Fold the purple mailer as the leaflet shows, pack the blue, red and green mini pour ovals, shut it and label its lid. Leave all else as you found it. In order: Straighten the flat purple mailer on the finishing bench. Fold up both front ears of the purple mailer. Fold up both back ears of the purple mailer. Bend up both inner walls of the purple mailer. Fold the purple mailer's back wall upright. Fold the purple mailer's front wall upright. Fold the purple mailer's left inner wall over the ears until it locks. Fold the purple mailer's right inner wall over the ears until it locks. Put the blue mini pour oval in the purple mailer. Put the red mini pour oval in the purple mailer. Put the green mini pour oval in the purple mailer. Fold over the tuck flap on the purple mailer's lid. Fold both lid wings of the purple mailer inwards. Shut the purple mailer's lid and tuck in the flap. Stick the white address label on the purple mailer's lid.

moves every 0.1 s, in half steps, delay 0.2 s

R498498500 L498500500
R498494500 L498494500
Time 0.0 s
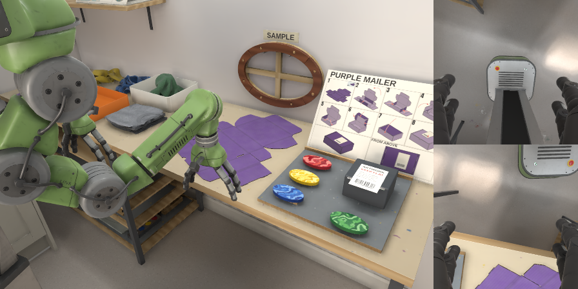C531 R484645436500600500408500539126t518426647i518574647m482574647r482426647e426606391 L388632467500600500592500461126t518574647i518426647m482426647r482574647e329596425

R498482498e500482500 L498480498e500482500
R500468498e500468500 L498466498e500468500
R500462498e500462500 L500462498e500462500
R498472500e500472500 L500474500e500472500
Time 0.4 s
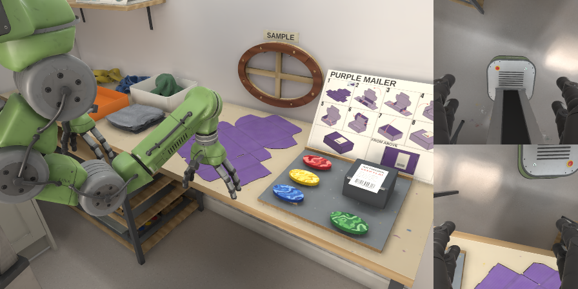C531 R484642436500600500408500539126t518426647i518574647m482574647r482426647e426604391 L388629467500600500592500461126t518574647i518426647m482426647r482574647e329594425

R498486500 L498488500
hold
hold
hold
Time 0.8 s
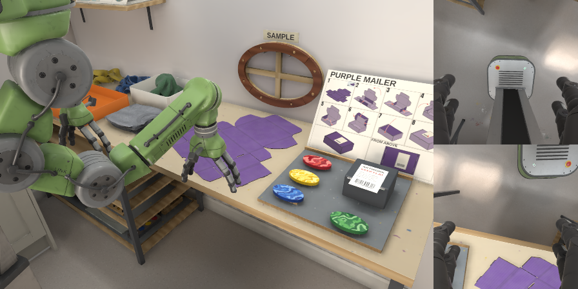C531 R484638436500600500408500539126t518426647i518574647m482574647r482426647e426599391 L388625467500600500592500461126t518574647i518426647m482426647r482574647e329588425

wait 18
R538504490489488482500t500501500i500499500m500499500r500501500e505496505 L484508538513496506500t500499500i500501500m500501500r500499500
R576508481475474466500t500507500i500494500m500494500r500506500 L468516580526492512500t500493500i500507500m500507500r500493500
R595504484468466457500t500512500i500488500m500488500r500512500 L460518601532490515500t500488500i500512500m500512500r500488500
R599496491468466455500t500511500i500489500m500489500r500511500 L460514603534492517500t500489500i500511500m500511500r500489500
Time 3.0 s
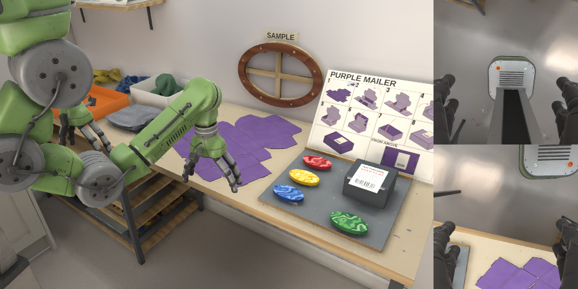C531 R486638435504600497407505537126t518426647i518573647m482573647r482427647e426598391 L387625470498600503592503461126t518574647i518426647m482426647r482574647e330589425

R597484500468466455500t500508499i500490499m500490499r500510499 L458510603536492518500t500491500i500511500m500511500r500489500
R594476510468464455500t500506500i500489500m500489500r500511500 L454506602536494518500t500494500i500511500m500511500r500489500
R590466520470464455500t500505500i500489500m500489500r500511500 L453498600536494518500t500496500i500511500m500511500r500489500
R585460527470462455500t500506500i500488500m500488500r500512500 L451492600535494520500t500495500i500511500m500511500r500489500
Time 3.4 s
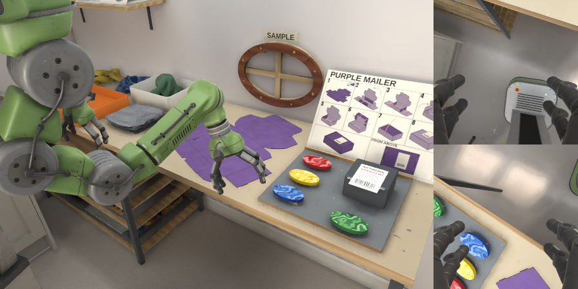C531 R507638433536591480408538509104t518440647i518560647m482560647r482440647e430601395 L378628491486596525593521470104t518560647i518440647m482440647r482560647e333594428

R577454538470462457500t500507500i500489496m500489496r500511496 L451488600535494520500t500493499i500511496m500511496r500489496
R570452547472462457500t500508500i500488491m500488491r500511491 L451484598535496520500t500492500i500511492m500511492r500489492
R562446556474464460500t500508500i500487485m500487485r500513485 L451478598535498520500t500491500i500512486m500512486r500488486
R555446563474464460500t500509496i500488488m500488488r500512488 L451474596537498522500t500491496i500512487m500512487r500488487
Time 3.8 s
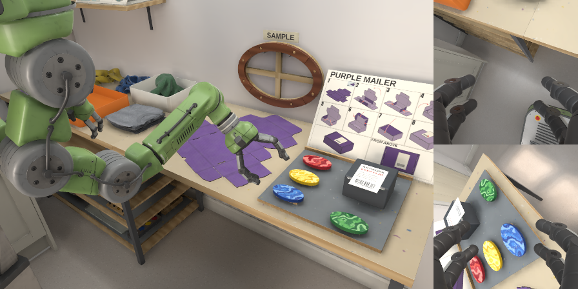C531 R526630438566571476425561476081t518448647i518545646m482545646r482455646e433603399 L368627513473585545590539481082t518553647i518455646m482455646r482545646e336599431

R546444570475464462500t500509492i500490493m500490493r500511493 L451468596537500522500t500491492i500511492m500511492r500489492
R535444574475464464500t500509489i500490498m500490498r500510498 L451464594537500522500t500491489i500510497m500510497r500490497
R527444579477464464500t500512488i500489499m500489499r500511499 L452460592535502521500t500489488i500511499m500511499r500489499
R520446584477464464500t500510492i500494500m500494500r500506500 L454456592535504523500t500490492i500505500m500505500r500495500
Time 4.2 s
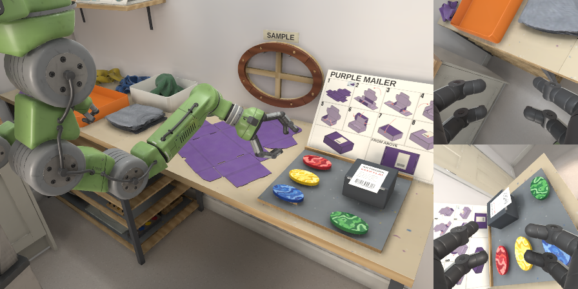C531 R538618451587547484452571448053t518460643i518529631m482529631r482471631e436605403 L358622533461567563584554494054t518540643i518470631m482470631r482530631e338602435

R511448587477464466500t500508496i500495500m500495500r500505500 L456452592535506525500t500492496i500505500m500505500r500495500
R505450590478464468500t500507499 L460450591534508527500t500494499i500503500m500503500r500497500
R497454589478466468500t500507500 L462446589534510527500t500495500
R491458590478466468500 L466444590532514527500t500493500
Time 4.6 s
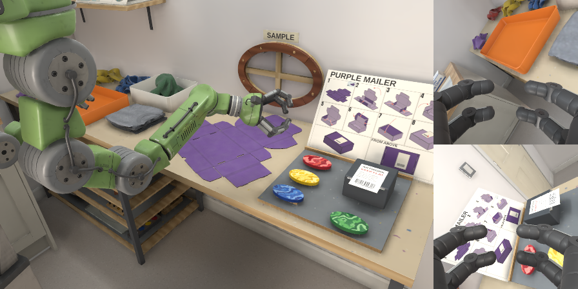C531 R543607469597524501484568428031t518473631i518520631m482520631r482480631e437606407 L349613553453544577574567507033t518528631i518479631m482479631r482521631e340605441

R482460590480466471500t500505500 L470444591532516531500t500497499i500503499m500503499r500497499
R478462592480466473500t500502498i500496498m500496498r500504498 L472444593531520533500t500494497i500509496m500509496r500491496
R470466593480466473500t500501500i500500499m500500499r500500499 L475446595529524535500t500499500i500501500m500501500r500499500
R469470586482468473500t500501500i500501500m500501500r500499500 L480452590523526534500t500496499i500503499m500503499r500497499
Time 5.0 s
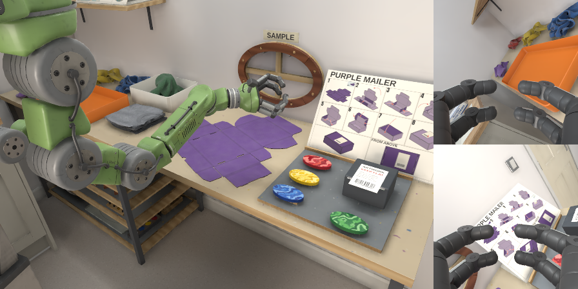C531 R542598488598505521515556419022t518480631i518518631m482518631r482482631e438606411 L342601572454516587560578517023t518521631i518482630m482482630r482518630e341606448

R477482555489478482500 L489470557515518524500t500500501i500495502m500495502r500505502
R489492521 Lt500500501
L500494500
hold
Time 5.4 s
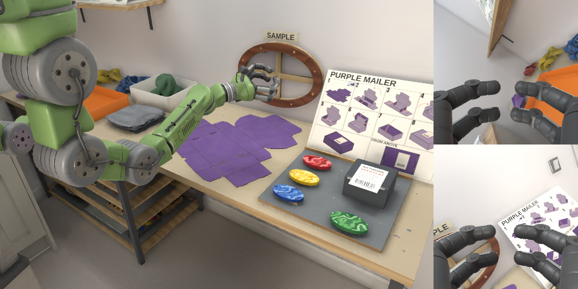C531 R537592506591493540539541418020t518482631i518518630m482518630r482482630e439605414 L339592590466493594545586523016t518517629i518486629m482486629r482514629e340606457

hold
hold
L498500500
R498498498
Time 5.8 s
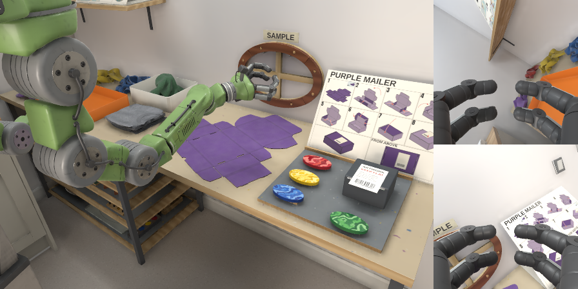C531 R537592505591492541541541418020t518482631i518518630m482518630r482482630e439605414 L339591590467492594544587523020t518518631i518482630m482482630r482518630e340606457

hold
L499496496
hold
hold
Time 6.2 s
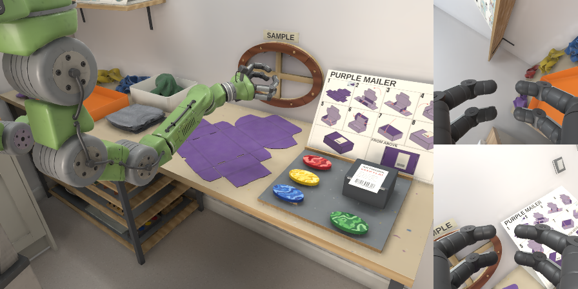C531 R536592506591492541541541418020t518482631i518518630m482518630r482482630e439606414 L339592590467492594544587523020t518518631i518482630m482482630r482518630e340606457

L500498500
L508494501501506504500
L524486504504512511500
L544476507507520519500
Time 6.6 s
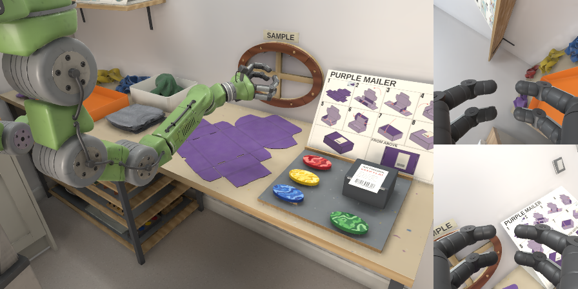C531 R537592506591492541541541418020t518482631i518518630m482518630r482482630e439606414 L339591590467492594544587523020t518518631i518482630m482482630r482518630e340606457

L563468510508528528500
L582466506509536534500
R500498498 L599468501512542540500
L611474490514548545500
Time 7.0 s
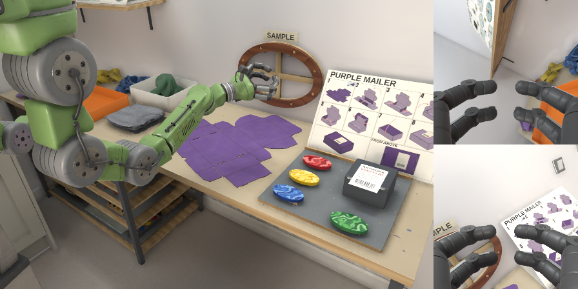C531 R536592506591492541541541418020t518482631i518518630m482518630r482482630e439606414 L350586592484484597534592521020t518518631i518482630m482482630r482518630e340606457

L620480480515552547500
L622490468515554547500
L620500457515554547500e499498504
L611512448515552547500e500496502
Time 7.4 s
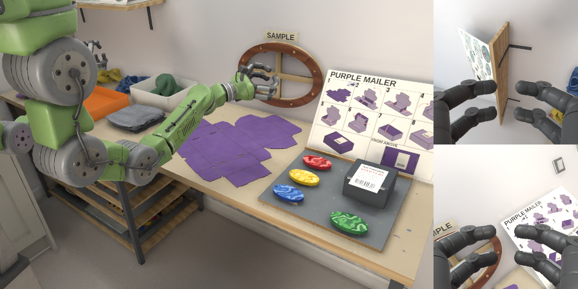C531 R537592506591492541541541418020t518482631i518518630m482518630r482482630e439605414 L374581590523476594511597522020t518518631i518482630m482482630r482518630e340606457

L597516444514548543500e500496502
L581524445512542538500e499498504
L562522451509536532500e499496504
L545520458508528526500e499498504
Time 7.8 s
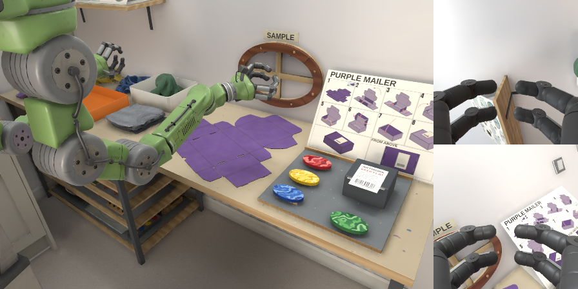C531 R537592506591492541541541418020t518482631i518518630m482518630r482482630e439605414 L397584580559480578490594531020t518518631i518482630m482482630r482518630e340606457

L527514470506520517500e499498504
L513508484e499498504
Le499498504
hold
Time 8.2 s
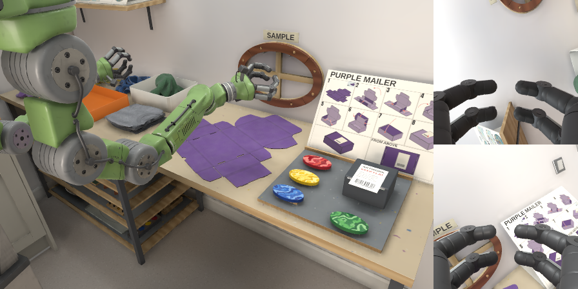C531 R537592506591492541541541418020t518482631i518518630m482518630r482482630e439605414 L406588572574487566482590539020t518518631i518482630m482482630r482518630e340606457

hold
R498496500
R493492507499496496500
R485486520495488491500
R476478537490480484500
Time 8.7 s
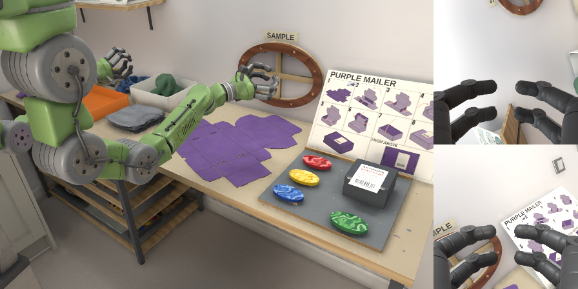C531 R537591506591492542541541419020t518482631i518518630m482518630r482482630e439605414 L406588572575487565482590539020t518518631i518482630m482482630r482518630e340605457

R464470551485472476500
R448468565482462469500
R432470573481456465500
R416474574477452462500
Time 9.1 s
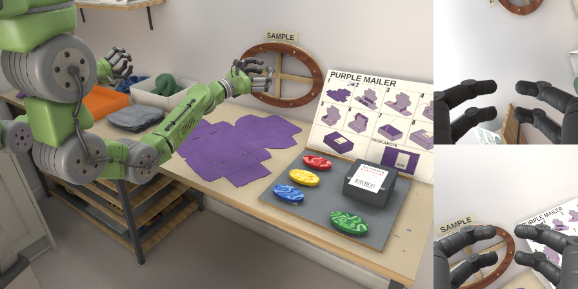C531 R531587515581485556558528423020t518482631i518518630m482518630r482482630e439605414 L406588572575487565482590539020t518518631i518482630m482482630r482518630e340605457

R402482572476448458500
R391492566476446458500
R386502558476446458500
R386512543476448460500
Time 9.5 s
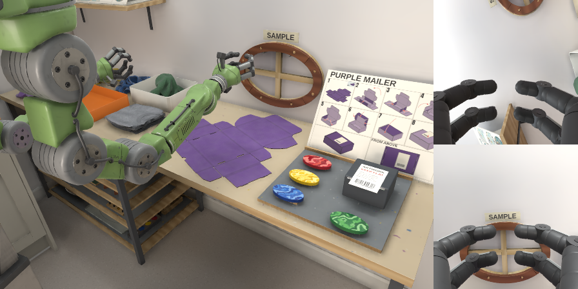C531 R512582531553477582584498446020t518482631i518518630m482518630r482482630e439604414 L406588572575487565482590539020t518518631i518482630m482482630r482518630e340605457

R394520531477450462500
R406524520481456467500e504494503 Le502502502
R422524510484464471500
R439522503487472478500
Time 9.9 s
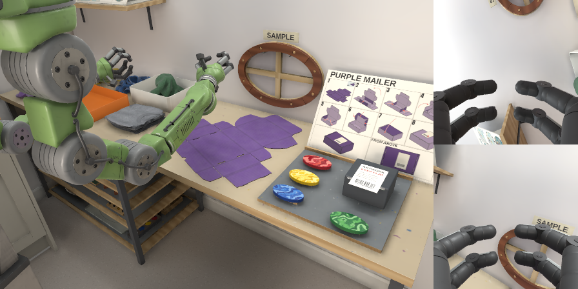C531 R489585541516483597592467479020t518482631i518518630m482518630r482482630e439605414 L406588572575487565482590539020t518518631i518482630m482482630r482518630e340605457

R460516498492480485500
R480506497
R494500497498496498500
hold
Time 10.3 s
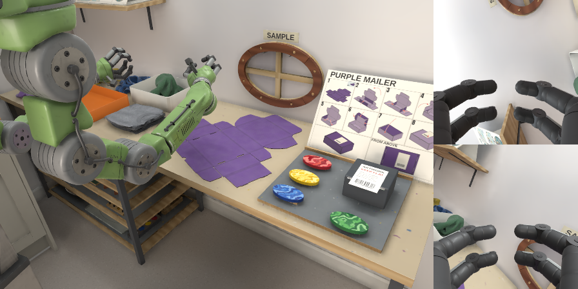C531 R477590542497490599589454498020t518482631i518518630m482518630r482482630e439604414 L406588572575487565482590539020t518518631i518482630m482482630r482518630e340606457

hold
hold
R492522471488488474500 L485528492497516522500
R487546441474474447500 L472560486493530544500
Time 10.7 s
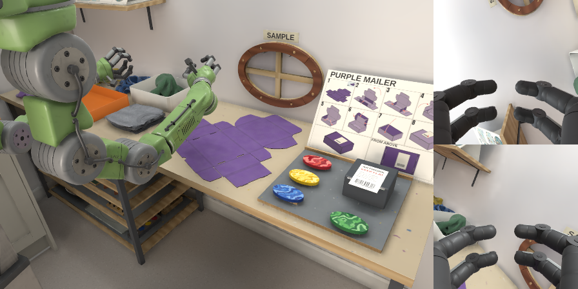C531 R477590542496490599588453499020t518482631i518518630m482518630r482482630e439604414 L406588572575487565482590539020t518518631i518482630m482482630r482518630e340606457

R481566424465468438500 L465578480490536553500
R477574426463468440500 L470582473486534552500
R470578431462466446500 L475582466482532550500
R463580434461464450500 L480580461483530548500
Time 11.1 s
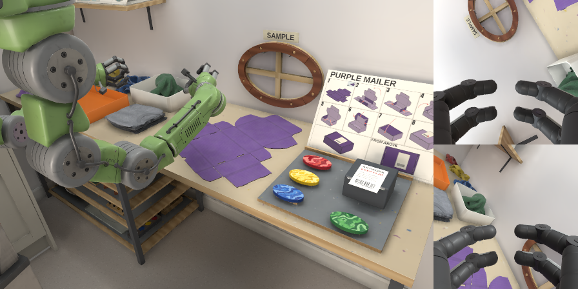C531 R474601531480512597567429522020t518482631i518518630m482518630r482482630e440604410 L402601569586513550465585539020t518518631i518482630m482482630r482518630e337603461

R455576435462464454500 L487576454483530548500
R449574436462462456500 L494576448480532550500
R443572433462458458500 L497570441482534552500
R441568432462456458500 L499564437484534552500
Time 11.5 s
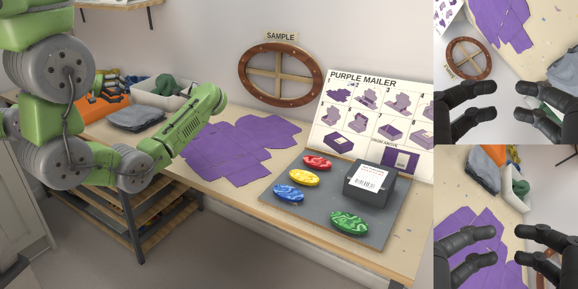C531 R466617517468545583531422554020t518482631i518518630m482518630r482482630e438604406 L398619560584547528446574539020t518518631i518482630m482482630r482518630e336599466

R441562432462454458500 L502560434486536554500
R440558428462450456500 L504554432487538557500
R443552425460446454500 L504546432489538559500
R447544423461444452500 L504536434493538558500
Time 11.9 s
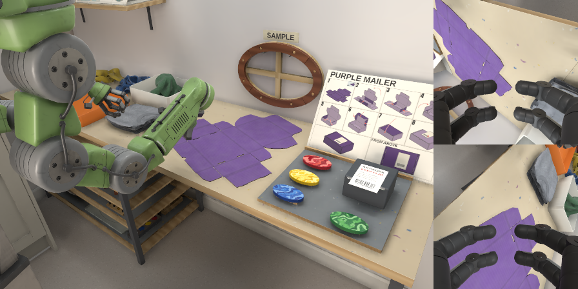C531 R454632503465574557489436576020t518482631i518518630m482518630r482482630e435603405 L397634547564577502432556547020t518518631i518482630m482482630r482518630e340595469

R457532423463442452500 L503526440497540558500
R468524428466446454500 L500516449500538557500
R483512453478464468500 L501504470501524536500
L500502486500510514500
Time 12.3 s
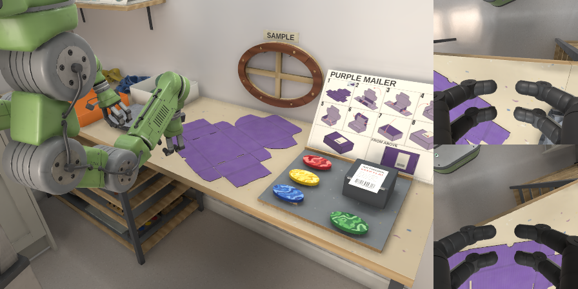C531 R445641487478595524442468575020t518482631i518518630m482518630r482482630e430602403 L396642534527595487430529565020t518518631i518482630m482482630r482518630e349591471

hold
L500500500500500500500
L500498500
hold
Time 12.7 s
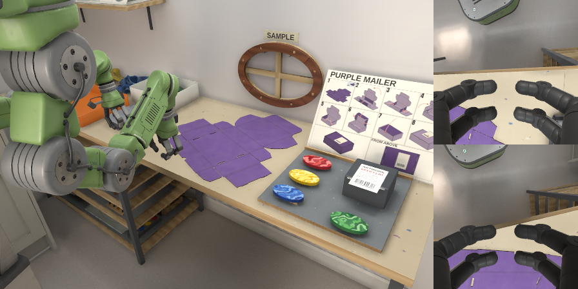C531 R444642483485598515432479570020t518482631i518518630m482518630r482482630e428601402 L396642531515598485432521570020t518518631i518482630m482482630r482518630e353588471

hold
L501500496
R499500496 L501500494
hold
hold
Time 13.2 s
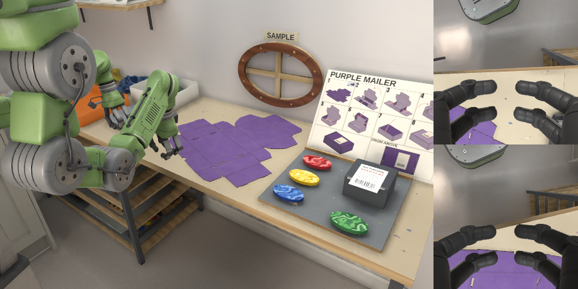C531 R444642483485598515432479570020t518482631i518518630m482518630r482482630e428601403 L396642531514598485432521570020t518518631i518482630m482482630r482518630e354588471

hold
B503500498
B510499491
B521497481
B532494471
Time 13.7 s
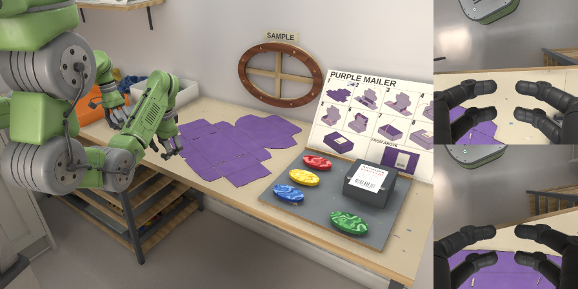C531 R444642483485598515432479570020t518482631i518518630m482518630r482482630e428601403 L397642531515598485432521570020t518518631i518482630m482482630r482518630e354589471

B542492463
B548491458
L506502503 B551491455
B551491454
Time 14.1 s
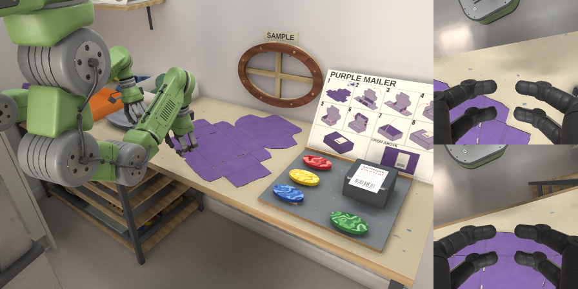C531 R460642487487598517438479576020t518482631i518518630m482518630r482482630e436601408 L417642540514598484438521576020t518518631i518482630m482482630r482518630e367589482

B548491456
B542492461
B535494469
B525496478
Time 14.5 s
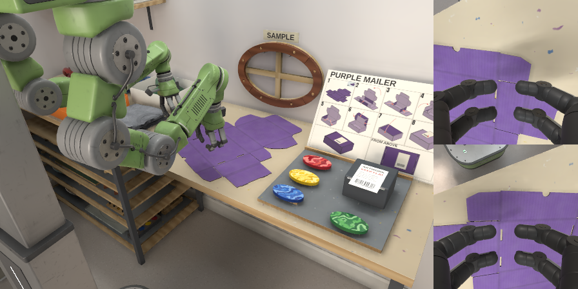C531 R486643493489598518450479584020t518482631i518518630m482518630r482482630e453601418 L452643551511598482450521584020t518518631i518482630m482482630r482518630e396589502

B514498487
hold
hold
hold
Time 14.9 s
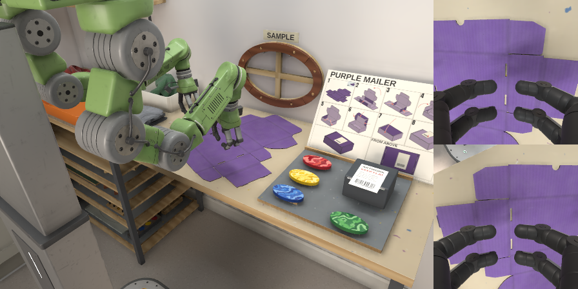C531 R495643494489598519453479586020t518482631i518518630m482518630r482482630e457601420 L463643553510598482453521586020t518518631i518482630m482482630r482518630e404589506

hold
hold
hold
hold
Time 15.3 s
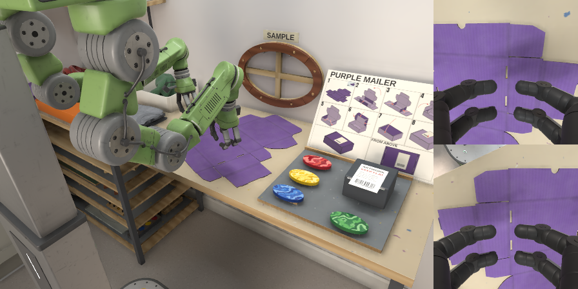C531 R494642493490598519453479586020t518482631i518518630m482518630r482482630e457601420 L461642552510598482453521586020t518518631i518482630m482482630r482518630e404589507

hold
hold
R496542499510500503500 L494540501493500495500
R497586506517500509500 L495586505483500491500
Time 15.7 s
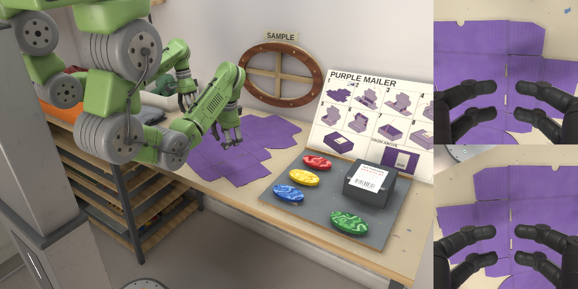C531 R495642494490598519453479586020t518482631i518518630m482518630r482482630e458601421 L462642553510598482453521586020t518518631i518482630m482482630r482518630e404588507

R497612508521500511500 L495614509477500489500
R499606508521500511500 L497606510480498487500
R500582502513500506500 L495580505487498492500
R498550498 L496550499
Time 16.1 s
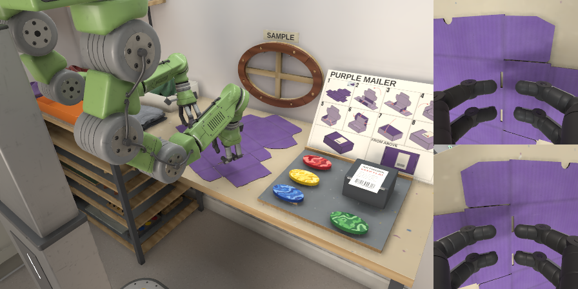C531 R494659495484594529455467583020t518482631i518518630m482518630r482482630e456607418 L462659554515594470455533583020t518518631i518482630m482482630r482518630e404592511

R497522495 L498520498502500498500
L497512493
R496512497 Lr500501501
hold
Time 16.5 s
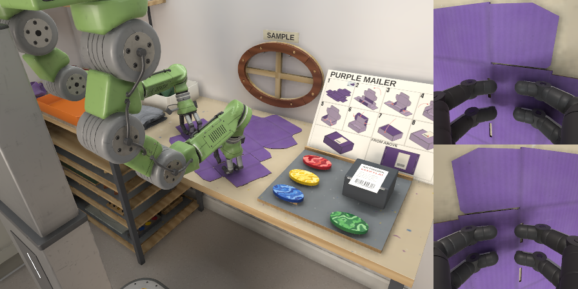C531 R494667495483593533455463581019t518483630i518518630m482518630r482483630e455610416 L461667555518593468455537582020t518517630i518482630m482482630r482517630e405594514

Rt500497502r500499501
R498510500502498502500 L495510491496498499500t500502502r500502501
R500510498502496502500r500498501 L490510488496494499500
R502510498504492503500t500496502 L482510483496490499500t500502502r500502501
